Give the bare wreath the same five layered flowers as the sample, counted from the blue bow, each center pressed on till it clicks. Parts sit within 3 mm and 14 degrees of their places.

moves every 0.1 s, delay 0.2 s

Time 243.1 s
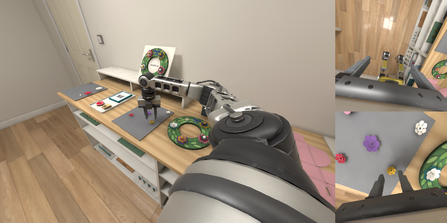C535 R476602379500600500600500502038e542550348 L412516256500600500556500583110e422474186 E444535

R500515500
R500509500
R500503500
hold
R500500500500500500497
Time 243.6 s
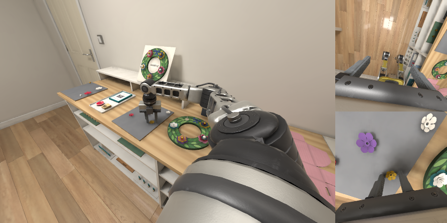C535 R477608379500600500600500502038e542552348 L412516256500600500556500583110e422474186 E444535

hold
R500500500500500500497
hold
R500500500500500500497
hold
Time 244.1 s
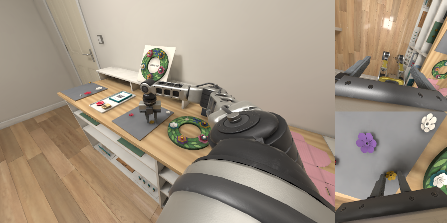C535 R477608379500600500600500502032e542552348 L412516256500600500556500583110e422474186 E444535

R500500500500500500497
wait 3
R500489500
R502478499500499500500
R512474497500497500500
R524477494500493500500
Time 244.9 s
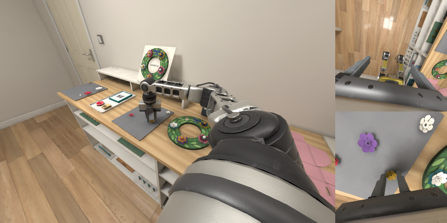C535 R477603379500600500600500502029e543551348 L412516256500600500556500583110e422474186 E444535

R532482491500488500500
R535488490500484500500
R537493489499483500500
R537496489499483500500
R534499490500484500500
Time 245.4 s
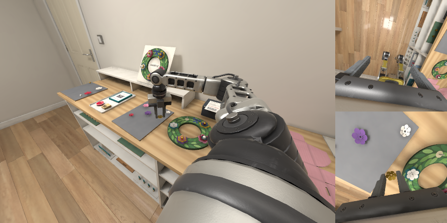C535 R493595374499600500597501525029e560540344 L412516256500600500556500583110e422474186 E444535

R529503492500486499500
R522509494499492499500
R514513496499497500500
R507510499
hold
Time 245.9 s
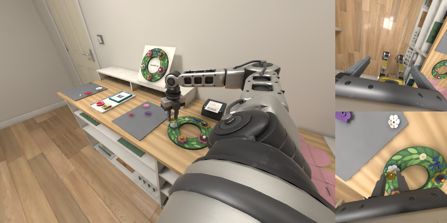C535 R507598370500600500590500544029e570529338 L412516256500600500556500583110e422474186 E444535

hold
R500500500
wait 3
R500504499
R500509499
R500510499
R500509500
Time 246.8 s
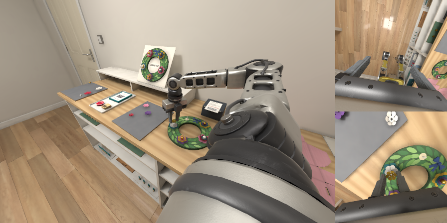C535 R508600370500600500590500544029e570529338 L412516256500600500556500583110e422474186 E444535

R500508500
R500508500
hold
hold
R500500500
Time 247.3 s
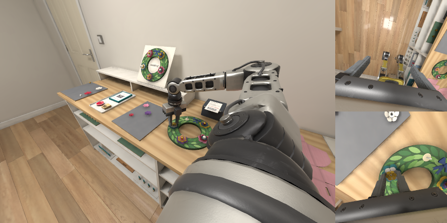C535 R508605370500600500590500544029e570530339 L412516256500600500556500583110e422474186 E444535

hold
hold
R500500500500500500507
hold
hold
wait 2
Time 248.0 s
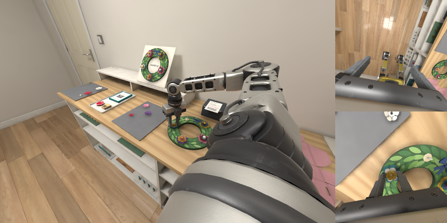C535 R508605370500600500590500544036e570530339 L412516256500600500556500583110e422474186 E444535

hold
R499489500
R496478500500501500497
R481477499500504500500
R465484497500508500500
R454492496500513499497
R450497496500516499500e460533518
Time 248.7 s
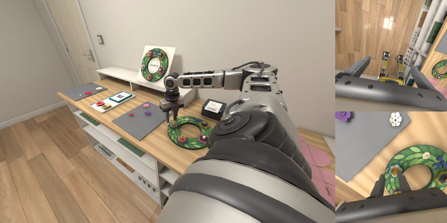C535 R502597369499600500592501540033e569531339 L412516256500600500556500583110e422474186 E444535

R451500496500517500497
R453500497501517500500
R456501496501518500497
R458501496500517500500
R467501497500513500500
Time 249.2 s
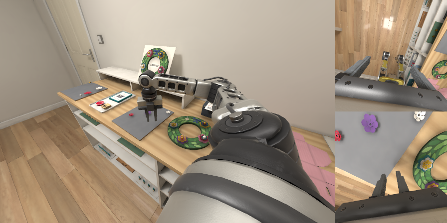C535 R474595367500600500600500507024e543549348 L412515256500600500556500583110e422474186 E444535

R477501498500509500500
R488500499
hold
hold
hold
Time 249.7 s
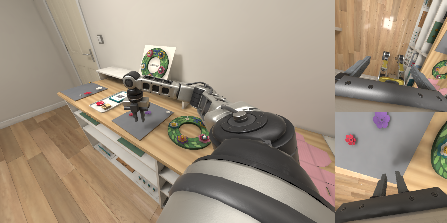C535 R463596366500600500600500493024e532552349 L412515256500600500556500583110e422474186 E444535

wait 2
B504500500
B510500500
R500501501500501500500 B516500500
B523500500
R500500500 B530500500
B536500500
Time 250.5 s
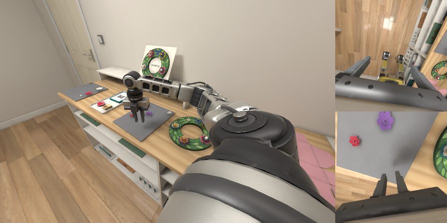C535 R464596366500600500600500492024e532552350 L412515256500600500556500583110e421474187 E444535

B541500500
B546500500
B552500500
B557500499
B561500499
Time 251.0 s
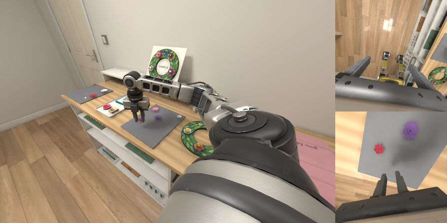C535 R464596366500600500600500492024e530552351 L412515256500600500556500583110e419474188 E444535

B564500500
B567500500
B569500500
B571500500
B572500500
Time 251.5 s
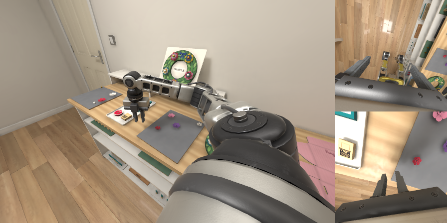C535 R464596366500600500600500492024e530552351 L412515256500600500556500583110e419474188 E444535

B573500499
B573500499
B573500500
B572500500
B570500500
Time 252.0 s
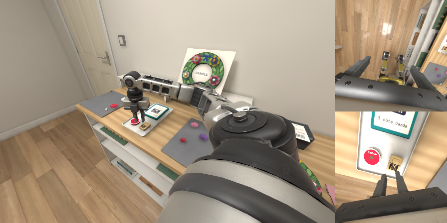C535 R464596366500600500600500492024e529552351 L412515256500600500556500583110e419474188 E444535

B567500500
B563500500
B560500500
B556500500
B551500499
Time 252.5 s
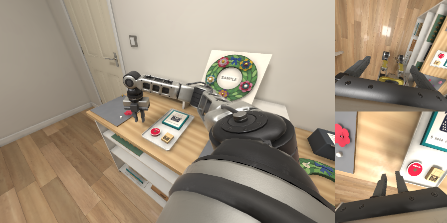C535 R464596366500600500600500492024e530552351 L412515256500600500556500583110e420474188 E444535

B546500499
B541500500
B535500500
B528500500
B522500500
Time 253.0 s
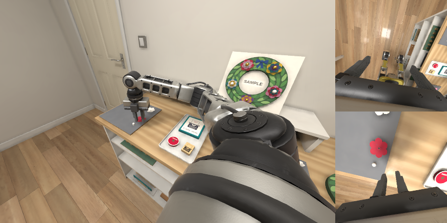C535 R464596366500600500600500492024e532552350 L412515256500600500556500583110e421474187 E444535

B516500500
B509500500
hold
hold
hold
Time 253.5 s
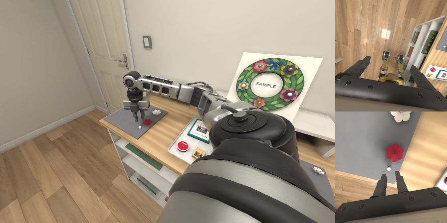C535 R464596366500600500600500492024e533552349 L412516256500600500556500583110e422474186 E444535

hold
R498510501
R497519502500499500500
R497521502
R497518502
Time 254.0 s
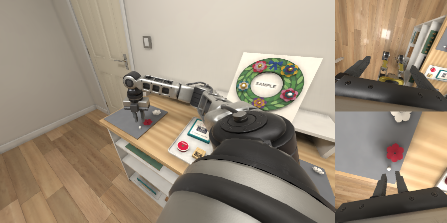C535 R463598366500600500600500492024e532553349 L412515256500600500556500583110e422474186 E444535

R498516501
R500514500
R500509500
hold
hold
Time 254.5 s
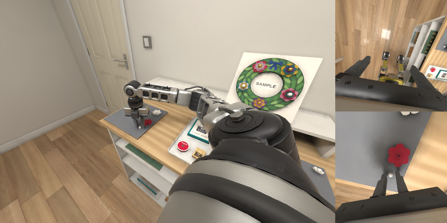C535 R462607367500600500600500493024e532556348 L412515256500600500556500583110e422474186 E444535

R500500500500500500476
hold
hold
hold
hold
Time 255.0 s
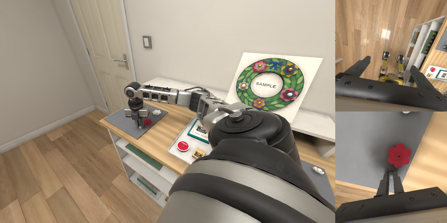C535 R462608367500600500600500493013e532556348 L412515256500600500556500583110e422474186 E444535

hold
hold
hold
R501499499
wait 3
R500488500
R500476500
R500472501
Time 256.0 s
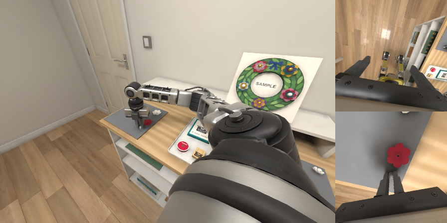C535 R463607367500600500600500493013e532556348 L412515256500600500556500583110e422474186 E444535

R500476500
R500486500
hold
hold
hold
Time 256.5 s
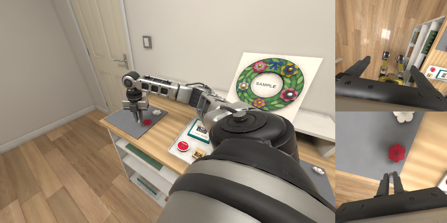C535 R462596367500600500600500493013e531553349 L412515256500600500556500583110e422474186 E444535

hold
B499500500
B496500500
B489500500
B481500500
B473500500
B466500500
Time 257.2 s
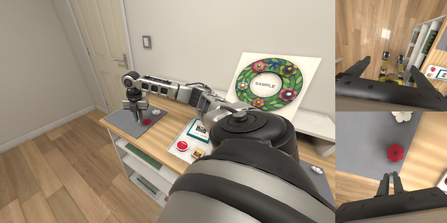C535 R463596367500600500600500493013e533553348 L412516256500600500556500583110e423474185 E444535

B460500500
B453500501
B447500501
B442500500
B438500500
